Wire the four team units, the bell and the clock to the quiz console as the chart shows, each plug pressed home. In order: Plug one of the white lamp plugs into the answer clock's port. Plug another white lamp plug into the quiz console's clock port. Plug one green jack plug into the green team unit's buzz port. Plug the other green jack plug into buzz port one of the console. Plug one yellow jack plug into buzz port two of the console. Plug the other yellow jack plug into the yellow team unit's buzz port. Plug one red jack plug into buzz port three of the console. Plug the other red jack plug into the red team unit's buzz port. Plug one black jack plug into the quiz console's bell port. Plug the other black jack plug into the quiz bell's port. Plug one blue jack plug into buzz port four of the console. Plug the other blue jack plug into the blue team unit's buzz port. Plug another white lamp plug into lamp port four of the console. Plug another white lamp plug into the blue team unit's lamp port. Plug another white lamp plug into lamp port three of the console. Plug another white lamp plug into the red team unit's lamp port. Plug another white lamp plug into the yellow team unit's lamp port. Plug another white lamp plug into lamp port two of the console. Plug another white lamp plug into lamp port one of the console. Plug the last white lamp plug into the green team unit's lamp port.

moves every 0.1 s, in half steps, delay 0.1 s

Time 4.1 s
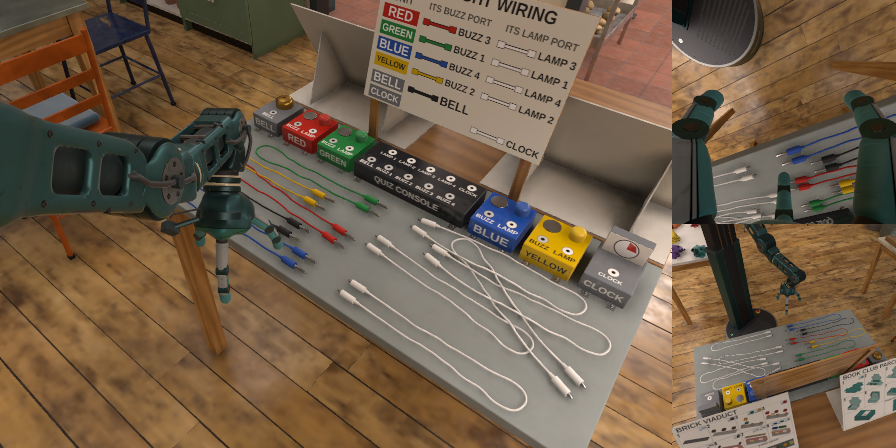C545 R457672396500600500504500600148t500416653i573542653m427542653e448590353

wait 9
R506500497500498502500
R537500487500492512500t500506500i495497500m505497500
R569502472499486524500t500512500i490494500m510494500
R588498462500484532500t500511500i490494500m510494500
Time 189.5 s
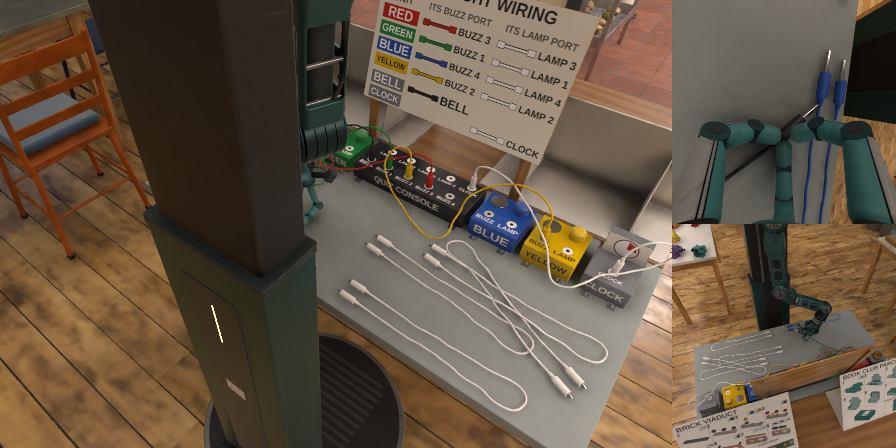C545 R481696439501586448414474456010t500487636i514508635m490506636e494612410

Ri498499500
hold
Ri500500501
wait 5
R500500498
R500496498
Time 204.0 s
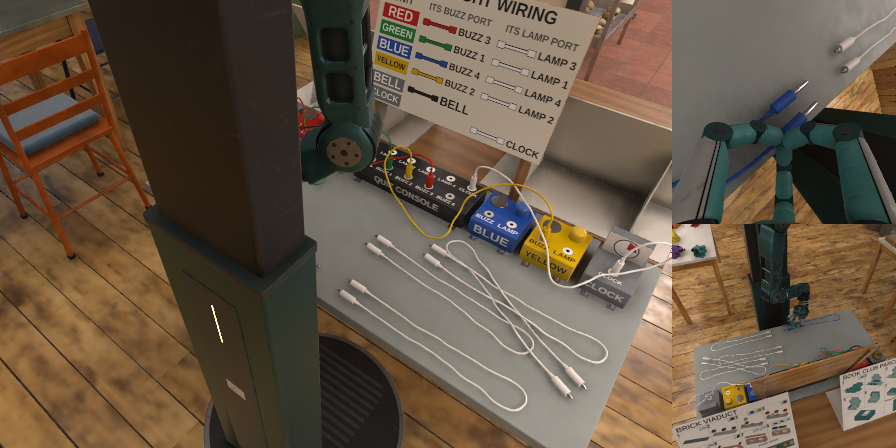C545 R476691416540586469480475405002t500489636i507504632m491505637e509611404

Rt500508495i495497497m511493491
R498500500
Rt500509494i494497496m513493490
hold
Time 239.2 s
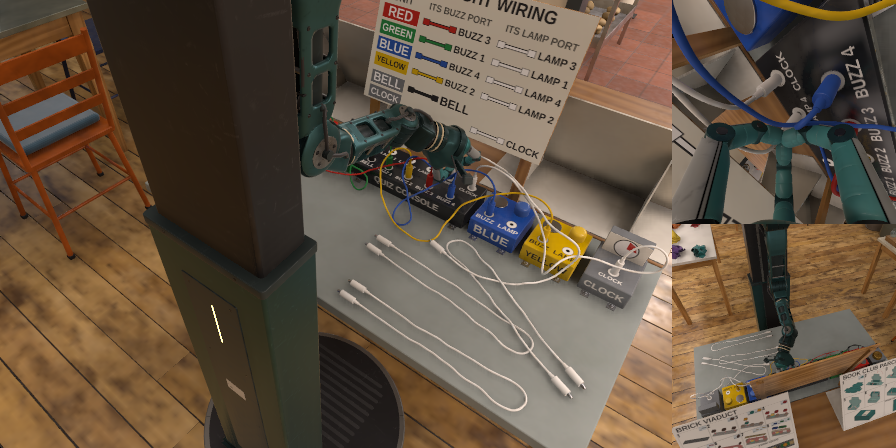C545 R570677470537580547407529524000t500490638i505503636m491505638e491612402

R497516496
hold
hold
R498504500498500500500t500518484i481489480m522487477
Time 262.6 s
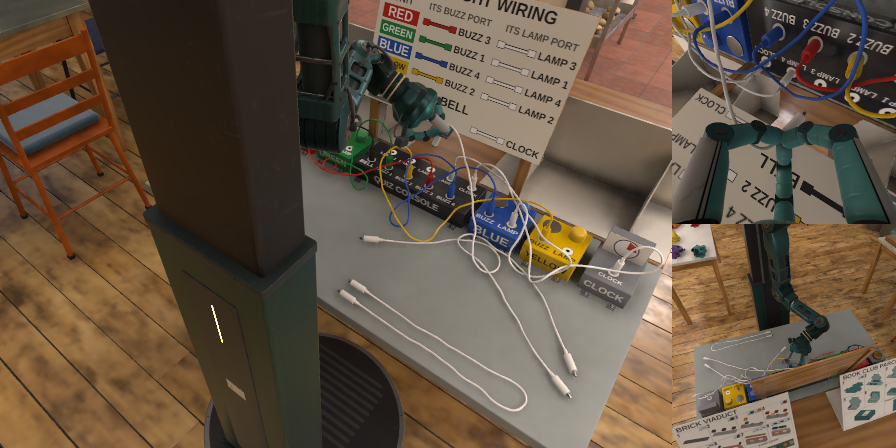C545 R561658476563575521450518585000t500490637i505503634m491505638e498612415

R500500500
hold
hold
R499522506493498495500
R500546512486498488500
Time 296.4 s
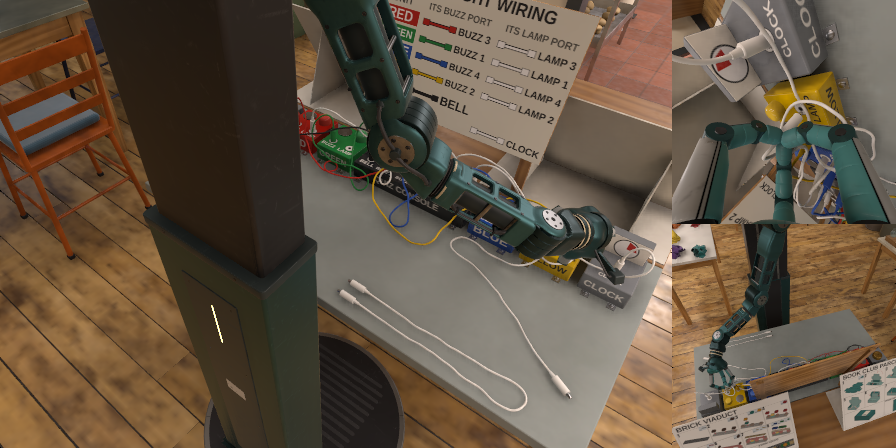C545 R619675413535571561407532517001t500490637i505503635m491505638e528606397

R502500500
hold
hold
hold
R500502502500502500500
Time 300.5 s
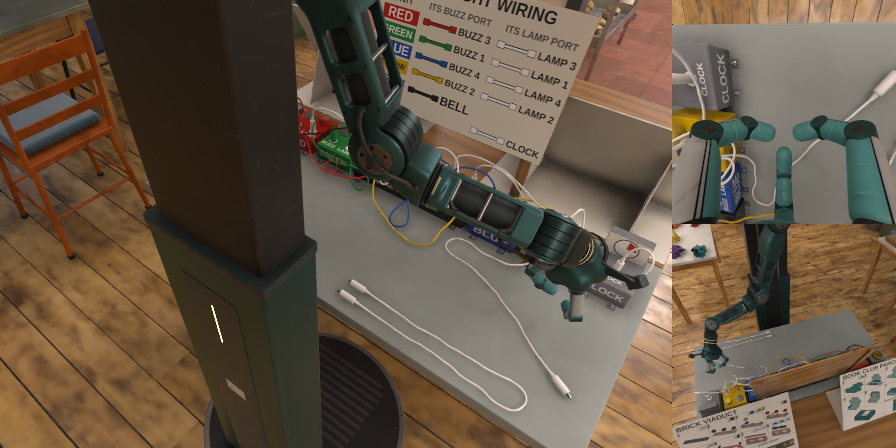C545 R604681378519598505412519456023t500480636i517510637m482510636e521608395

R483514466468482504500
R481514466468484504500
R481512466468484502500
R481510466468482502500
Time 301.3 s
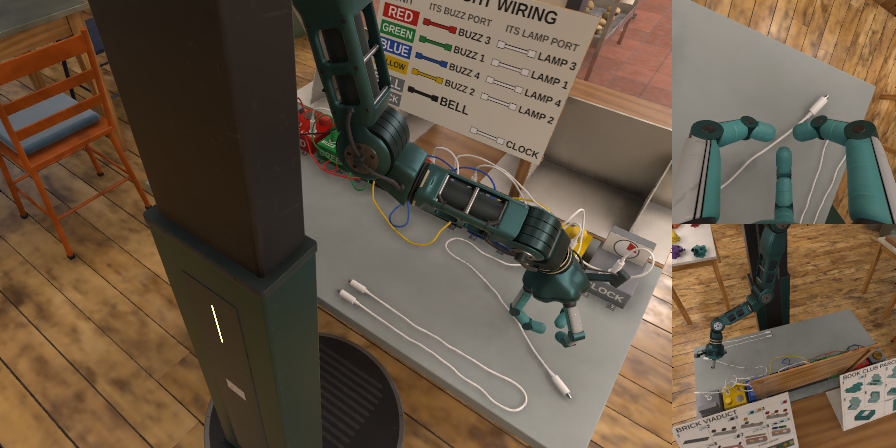C545 R597685364518593467425491434023t500480636i517510637m482510636e517609397

R481500466468484504500
R484498472474486504500
R489498479480488503500
R494500487488494502500
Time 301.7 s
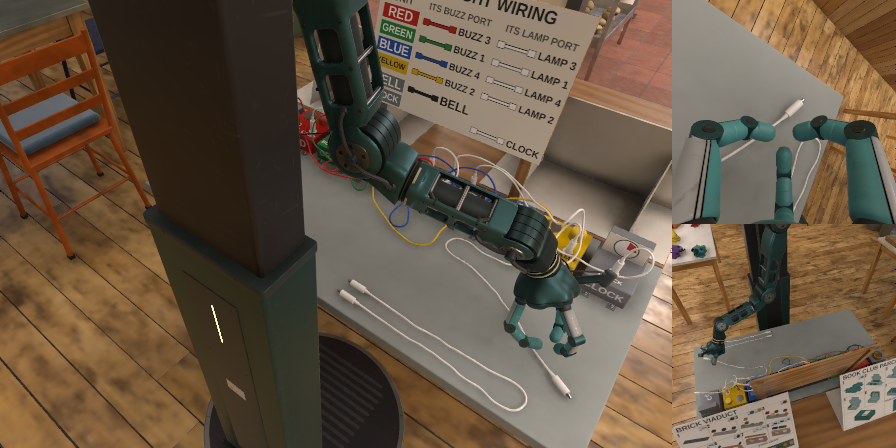C545 R594684357520585451433476430023t500480636i517510637m482510636e514610399

hold
hold
hold
hold
R506522485500498500500
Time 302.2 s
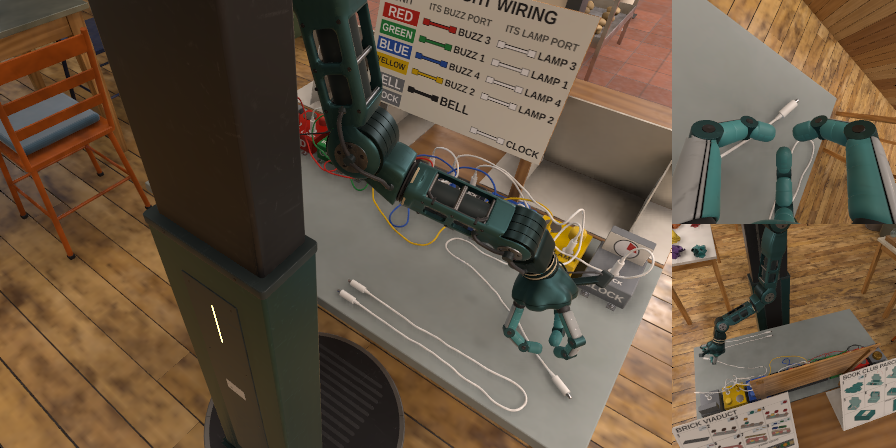C545 R593685356520583449435473429023t500480636i517510637m482510636e513610399

R514544472500496500500
R516548468
R513538476
R506526485
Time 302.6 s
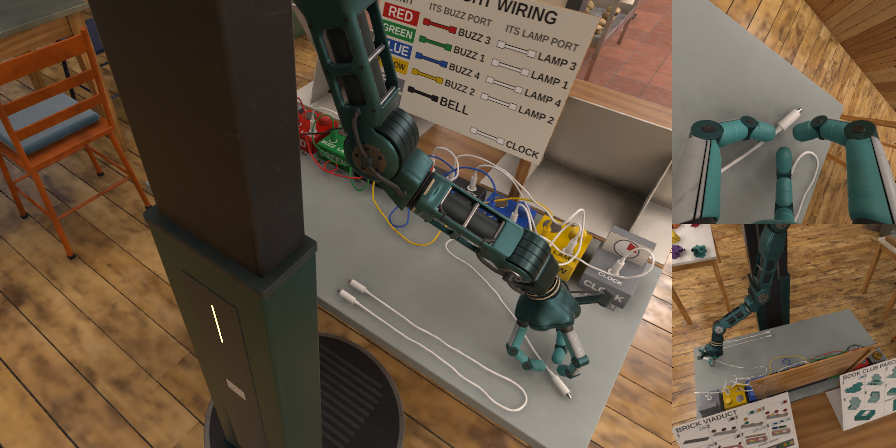C545 R596692351521583449436472428023t500480636i517510637m482510636e520608395

R501516492
R500508498
R500504500m501500500
hold
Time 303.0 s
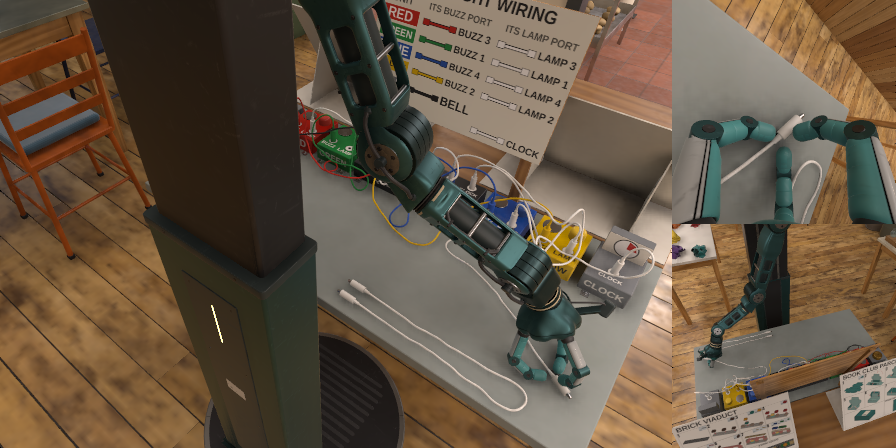C545 R596695349521583449436472428023t500480636i517510637m482510636e524606392

R500504500
hold
Rm501500501
Rt500502501i498499500m502499501
Rt500505501i496497500m504498501
R502506502t500505500
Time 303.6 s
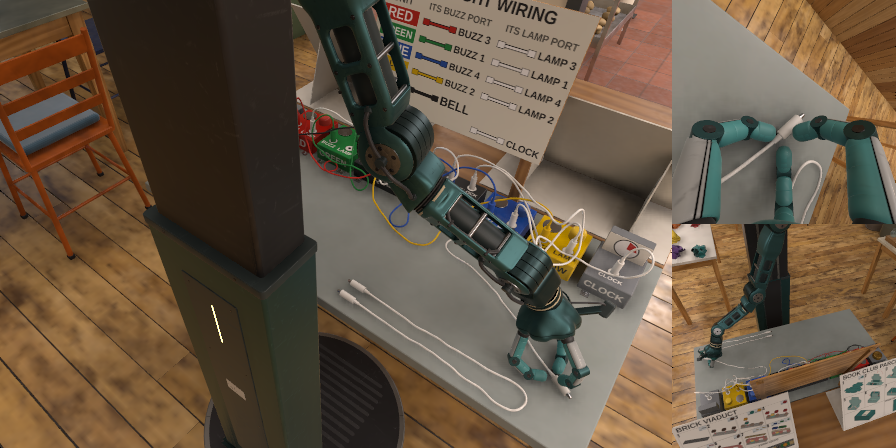C545 R596696349521583449436472428021t500481637i517510637m483510636e525606392

R502504502t500505500i496497500m504497500
Rt500504500i495497500m504498500
Rt500504500m504498500
Rt500505500i495497500m504498500
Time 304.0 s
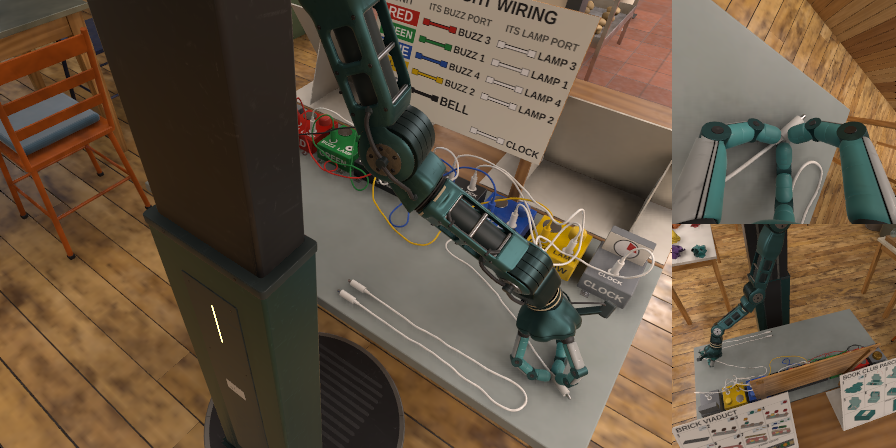C545 R597696349521583449436472428010t500487637i512507637m488507636e525606392

Rt500500499i500500499m504498500
Rt500503497i495497497m505497497
Rt500503496i495497496m505497495
Rm504498496
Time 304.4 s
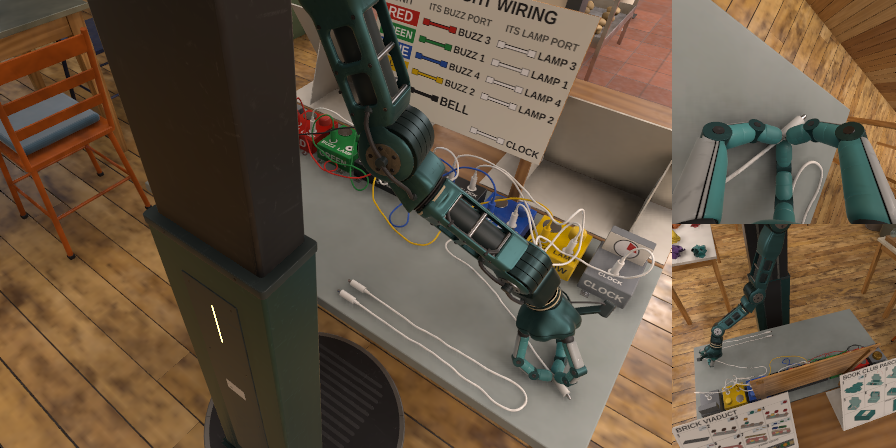C545 R597696349521583449436473428007t500488637i510506636m490506637e525606392

Ri498499499
Ri499499500
R500496500i500500501
R500490500t500504498i499499501
R500478500t500504497i498499500m505496496
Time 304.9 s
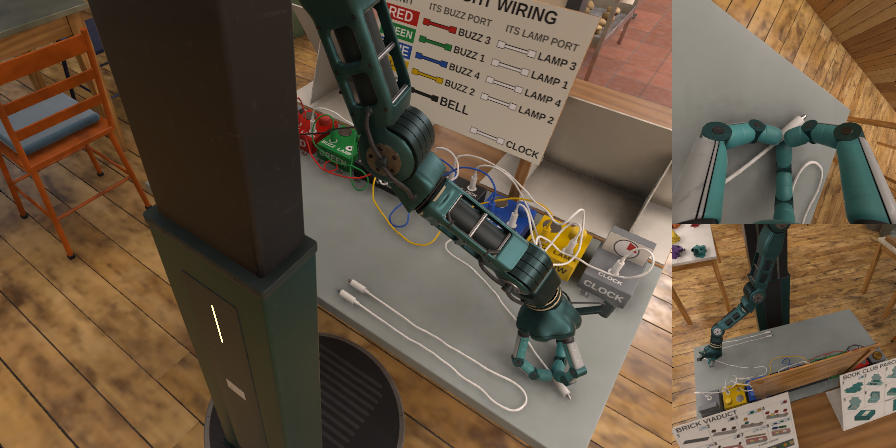C545 R597696349521583449436473428005t500488636i508505634m490506636e524606392

R498468500t500505497i497498499m506496495
R498474500t500505497i495497496m507496495
Rt500506497i494497496
Rt500507496m508495494
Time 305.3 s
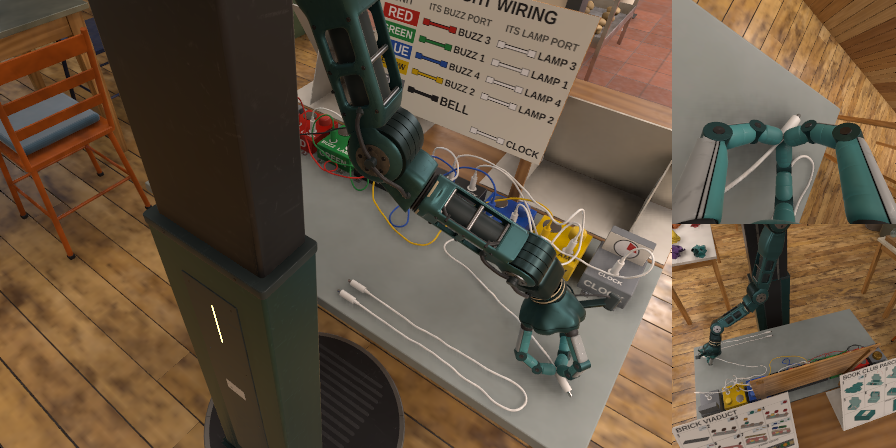C545 R596691349521583449436473428004t500489636i508504635m490506636e521608394

R502500500i495497497m509495494
Rt500507495i495497496m510494493
Rt500508495i494496496
R501498504500496500500t500509494i493496495m511493491
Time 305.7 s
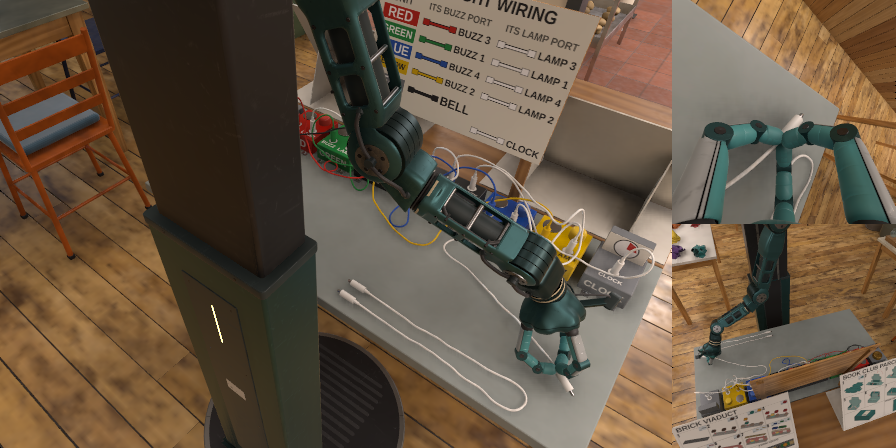C545 R596690349521583449436473428002t500490636i505503633m491505636e521608394

R502492516494486503500
R502488528486474504500t500510493i492495493m513493490
R501484538482466504500
R500484540482466504500t500511492i491495492m514492488
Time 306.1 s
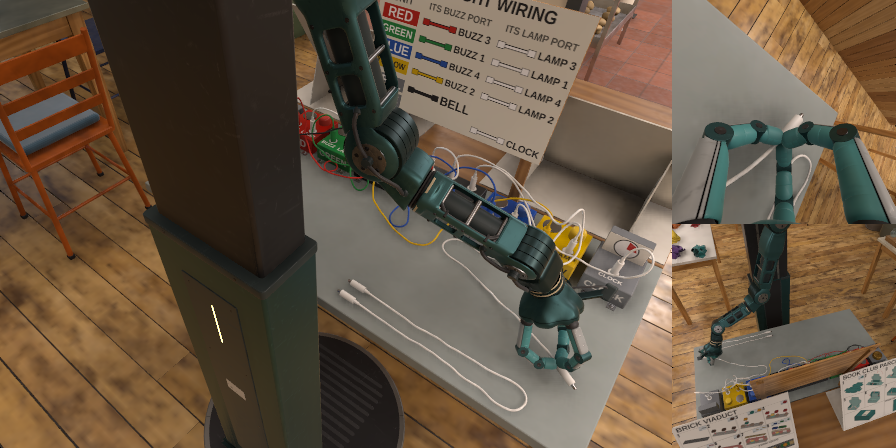C545 R597689352525581448443469424001t500490636i505503634m491505636e519608396

R500482540483466506500i490494492m515492488
R500480540481466507500
R500480542481466507500t500513491i489494491m516491487
R498482545483468506500i488493490m517490486
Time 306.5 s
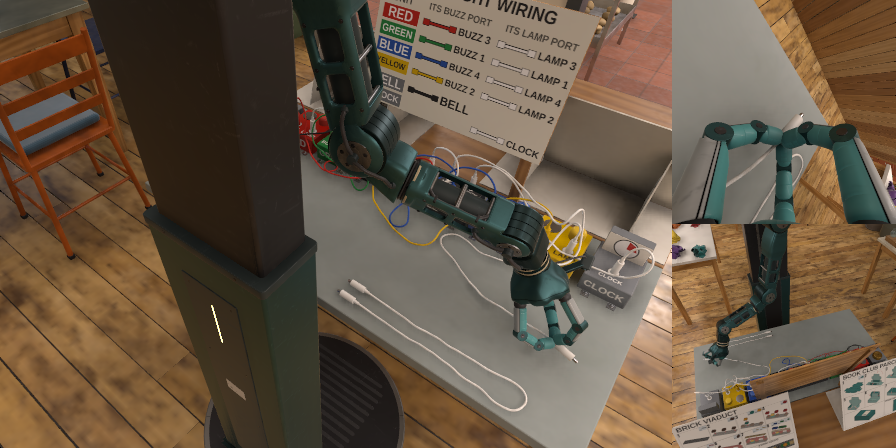C545 R597685360535576445465456417001t500490637i505503634m491505637e513610400

R496480545483466506500t500514490i487493489m517490485
R496478545483466506500
R494480547483468506500i487492488m518490484
R494480547480468505500
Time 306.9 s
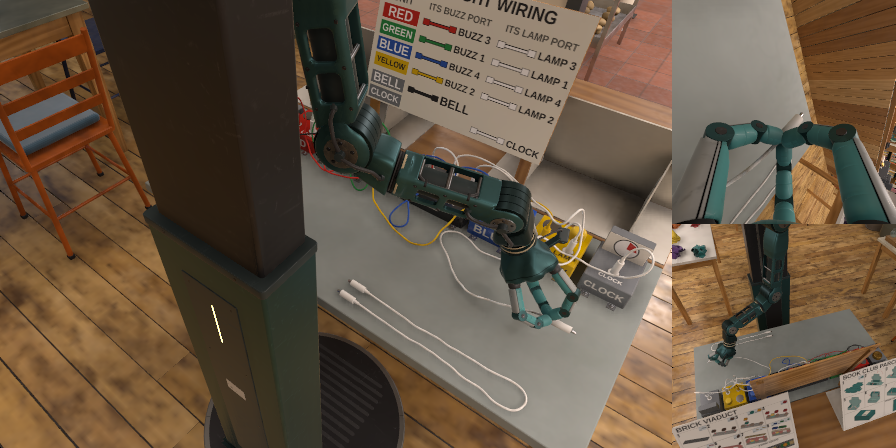C545 R597681370545570445487444418001t500490637i505503634m491505637e507612404

R492480547480468505500
R492478547481468507500
R492478547481468507500
R492480547481468507500
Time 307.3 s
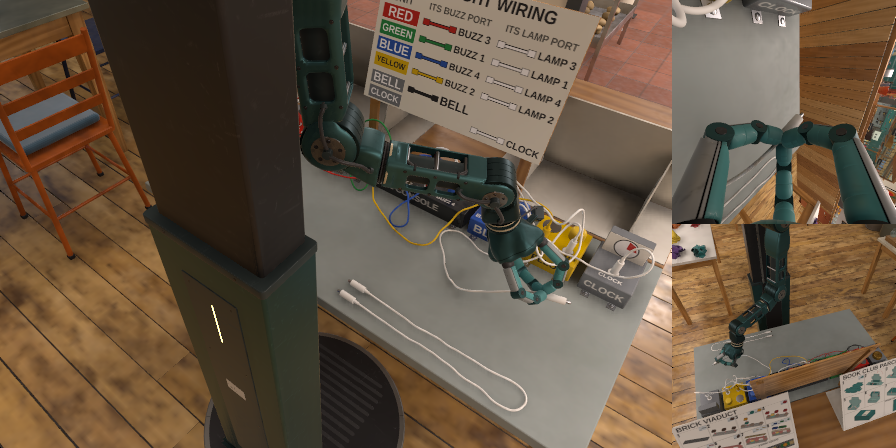C545 R596676380555565448508433426001t500490637i505503634m491505637e501612406

R492480546478468505500
R490480546478468505500
R490480546478468505500
R492480546478468505500
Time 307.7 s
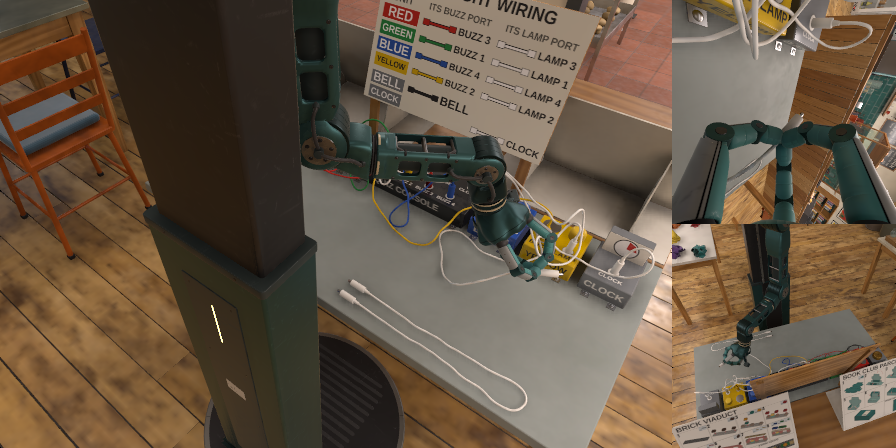C545 R594672390564560452527424441001t500490637i505503634m491505637e497612407

R494480543478468505500
R494480543478468503500
R494482543478470503500
R494484543478470503500
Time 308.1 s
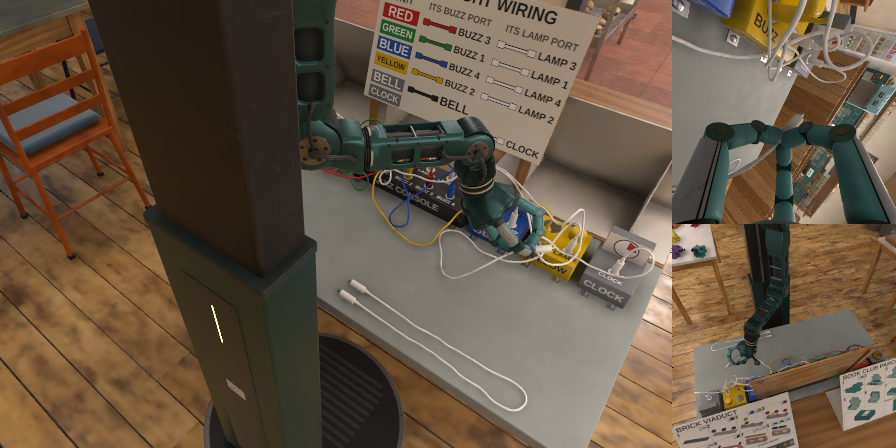C545 R593667399573555459541417462001t500490637i505503634m491505637e493612407

R496484543478470503500
R494486543478468503500
R494488543478468501500
R494488543478468501500
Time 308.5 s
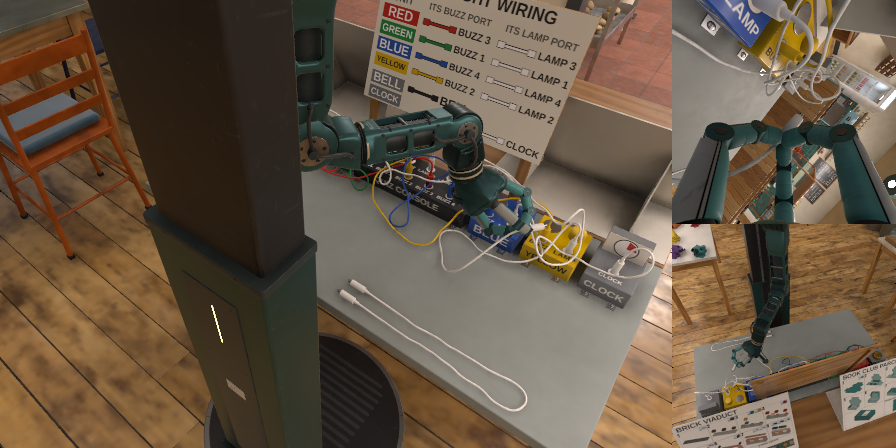C545 R592664409580550468548414485001t500490637i505503634m491505637e491612406

R496488543478470501500
R496490543478470501500
R494492543478468501500
R492492544478468501500
